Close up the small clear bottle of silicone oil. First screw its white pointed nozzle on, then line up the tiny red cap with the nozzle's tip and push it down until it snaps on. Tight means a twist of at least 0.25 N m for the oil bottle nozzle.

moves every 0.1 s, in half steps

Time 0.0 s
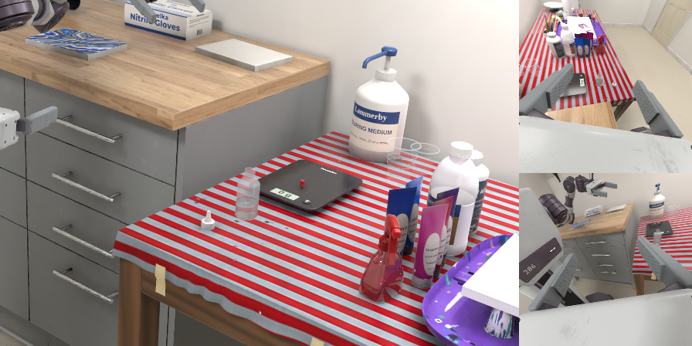C524 R416616556525511596597504475104e338630488 L466604677558536427420513442104e382622741

R497498500500500500466 L497498500500500500460
R505504509497504500500 L500508490495494512460
R518514522493510502500 L505520478489486532460
R532526539491516505500 L511534465484480549460
R545536552488524505500 L514542460480474559460
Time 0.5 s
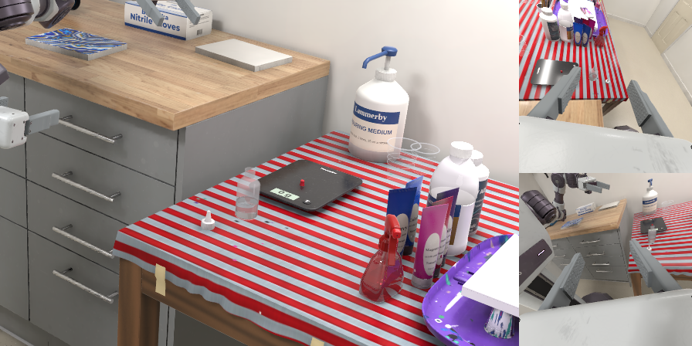C524 R421620561532517593594505467074e339631489 L468609672556544430426489434075e385619742

R555544566488530505500 L517544457479468560460
R560546572486534504500 L514542457481464562500
R563546575489538504500 L513542459482462560500e547448502
R566546574492540501500 L513544456482460560500e555444499
R566546574494540501500 L513544456482456557500
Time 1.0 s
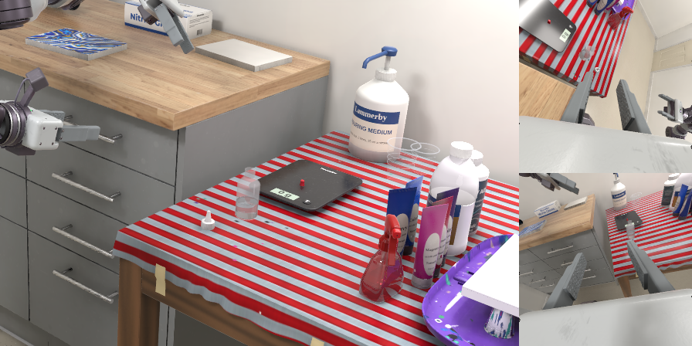C524 R438632579557526578580503440070e349641496 L472621662549561438468447421040e397607742

R564546573497540497500 L514544455483454556500
R563546572498540496500 L514544457484452554500e575454481
R560548569501538493500 L514542457487452554500e584452476
R555548563502534491500 L511542458487450554500e593468465
R548546555504530493500 L513542456488446550500e602488457
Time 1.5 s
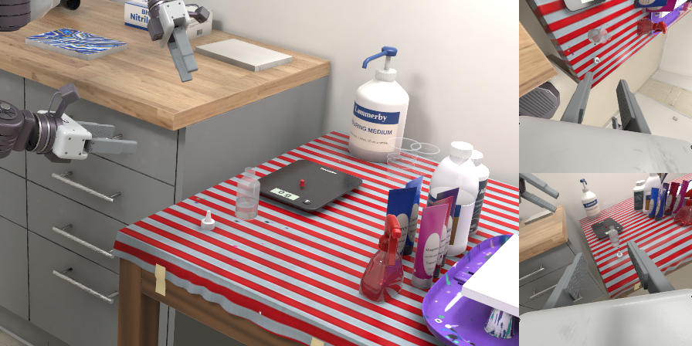C524 R453644596579523556558500418070e360660516 L476633651540576449529437428040e417597737

R540542546504526493500 L514540457489444548500
R529536537504520493500 L513540459493444546500
R518526522502514494500 L508532468495454537500
R508512512 L503520477498470522500
R501504506 L500508490498482512500
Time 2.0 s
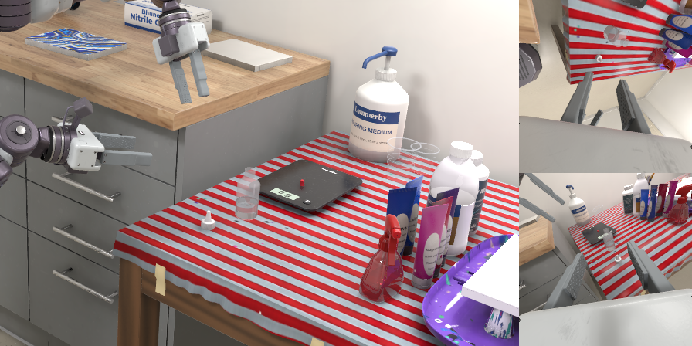C524 R460651603587519546547500412070e356675536 L480641643533585459569449449040e438596725

R497500503501502498500 L498506493498488509500
R499502502 L499506492499490507500
R500502503 L502506491499490507500
R502500501498502499500 L502506491499488507500
R502500501 L501506493499488507500e513498487
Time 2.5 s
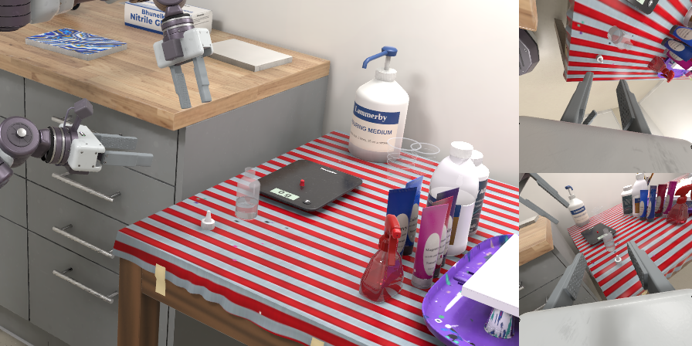C524 R460651604587518545546500411070e355676539 L480643641531587461578454458040e442596722

R499500502501502498500 L498504493499490507500e513496487
R499500502e494504508 L499504492499490507500e510486490
R499502502e501508511 L500508490499486507500
Re504506508 L506516479499468517500
L509530466499450530500e547470446
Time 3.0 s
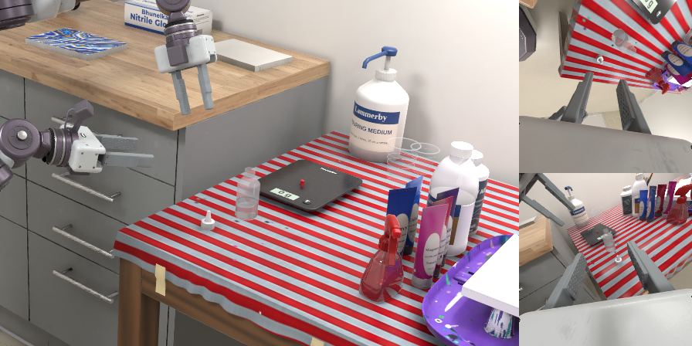C524 R460652605588517545545500411070e354677541 L481645638529589465587460470040e446594718

R498498499 L510540459501440537500e554460433
L513540459503436534500e551452428
L512540460505434532500e548450423
L512540460504432529500e541448418
L512544460507432526500e541458409
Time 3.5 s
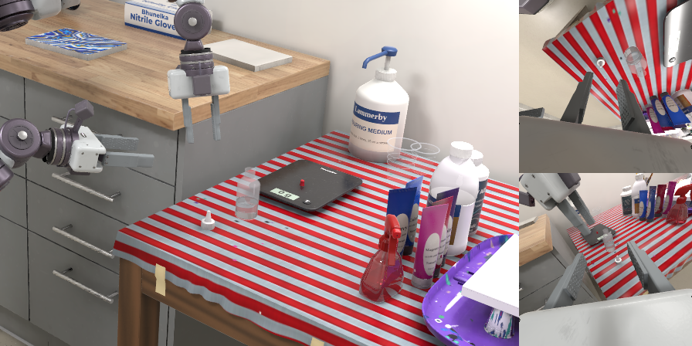C524 R461652604588517544545500411070e354677541 L485656628516597480597489523040e458582699

L512552460508430525500e540476406
L512560460509432523500e539496405
L512564463512434520500e537512404
L509560466511442514500e531522412
L506550471508452512500e522522425
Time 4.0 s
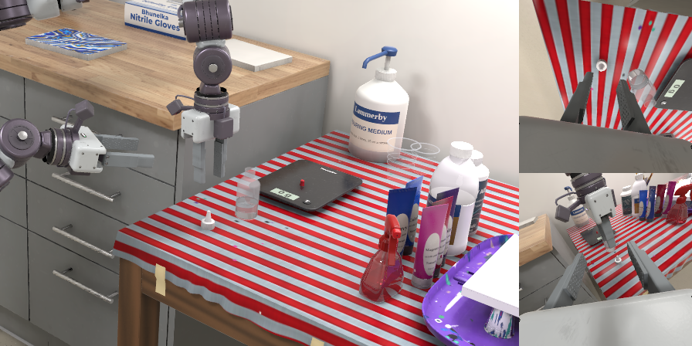C524 R461652604588517544545500411070e354677541 L489673618503600496566500575040e468581675

L504538480506464508500e515520447
L503524487506474505500
L501512493503486503500
R497498500
hold
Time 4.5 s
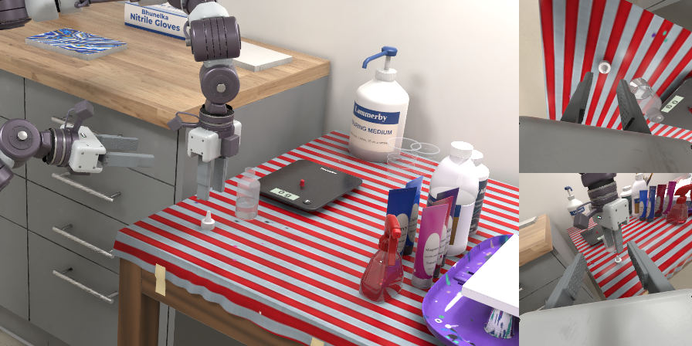C524 R461652604588517545545500411070e354677541 L490678615500600500553500585040e470584667

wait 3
R496498499 L496496499
hold
L496496499
hold
hold
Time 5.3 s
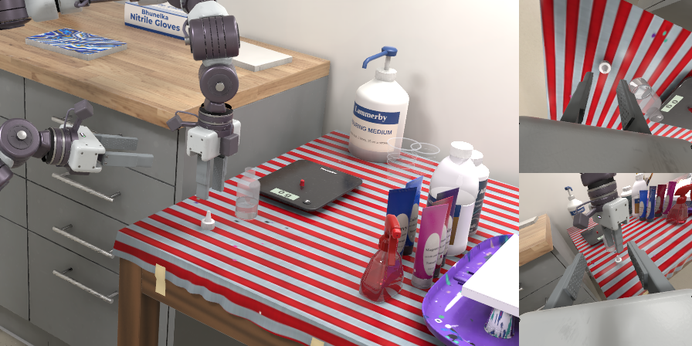C524 R460652604588517545545500411070e354677541 L490678615500600500554500584040e470583667

L496514499500500500496
L496532499
L496548499
L498550499
L498548499
